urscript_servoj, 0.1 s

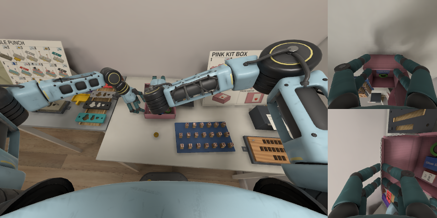R joints 100 11 -111 110 34 -85 -69, 524 23 182, 86 0 -52, -52 0 -86, 0, tips 19 -7 130, 19 5 130, -19 4 130, -19 -7 130. L joints 83 47 -100 95 101 -59 -138, 486 129 58, 0 -39 -92, 100 0 0, 50, tips 18 33 131, 19 -33 131, -19 -33 131, -19 34 131. Torso joints 678. Base. Head 0 56. Camera 120 1 566, 56 0 -83, 0 -100 0
servoj([1.7428, 0.1994, -1.9350, 1.9264, 0.5981, -1.4750, -1.2004]) # right
rq_move(255) # right
set_thumb([0.019, -0.007, 0.130]) # right
set_index([0.019, 0.005, 0.130]) # right
set_middle([-0.019, 0.004, 0.130]) # right
set_ring([-0.019, -0.007, 0.130]) # right
servoj([1.4504, 0.8289, -1.7373, 1.6665, 1.7691, -1.0364, -2.4019]) # left
rq_move(141) # left
set_thumb([0.018, 0.033, 0.131]) # left
set_index([0.019, -0.033, 0.131]) # left
set_middle([-0.019, -0.033, 0.131]) # left
set_ring([-0.019, 0.034, 0.131]) # left
set_torso([0.678])
set_base([0.000, 0.000, 0.0000])
set_head([-0.0010, 0.9757])

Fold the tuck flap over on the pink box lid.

servoj([1.6754, 0.0833, -2.1322, 1.9011, 0.2328, -1.6497, -0.9776]) # right
set_thumb([0.019, 0.019, 0.113]) # right
set_index([0.019, -0.032, 0.100]) # right
set_middle([-0.019, -0.031, 0.101]) # right
set_ring([-0.019, 0.031, 0.099]) # right
servoj([1.4444, 0.8150, -1.7509, 1.6573, 1.7468, -1.0300, -2.3906]) # left
rq_move(140) # left
set_thumb([0.018, 0.034, 0.131]) # left
set_middle([-0.019, -0.033, 0.132]) # left
set_ring([-0.019, 0.036, 0.131]) # left
set_torso([0.677])
set_base([0.000, 0.000, -0.0001])
set_head([-0.0010, 0.9738])
